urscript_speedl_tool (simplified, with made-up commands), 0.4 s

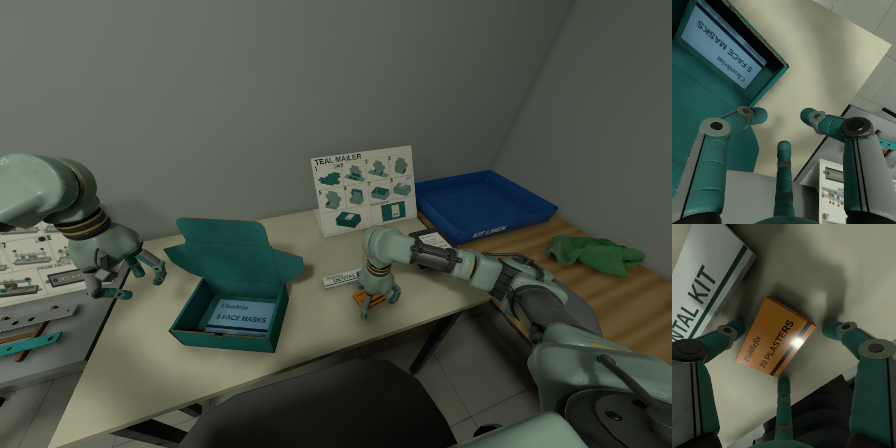R 108 598 357, 1 100 0, 50 0 -87, 95, tips 0 -57 147, 48 28 146, -47 27 146. L -416 402 283, 0 100 0, -35 0 -94, 44, tips 0 30 146, 26 -15 147, -26 -15 146. Base. Camera 1413, 0 65 76, 100 0 0

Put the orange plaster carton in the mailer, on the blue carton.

right: speedl(in_tool([0.000, 0.000, 0.000, 0.00, 0.00, 0.00]), a=5)
right: rq_move(107)
right: set_thumb([0.000, 0.012, 0.000])
right: set_index([-0.011, -0.009, -0.001])
right: set_middle([0.014, -0.008, 0.000])
left: speedl(in_tool([0.000, 0.000, 0.000, 0.00, 0.00, 0.00]), a=5)
left: rq_move(175)
left: set_thumb([0.000, 0.000, 0.000])
left: set_index([0.000, 0.000, 0.000])
left: set_middle([0.000, 0.000, 0.000])
set_base([0.000, 0.000, 0.000])
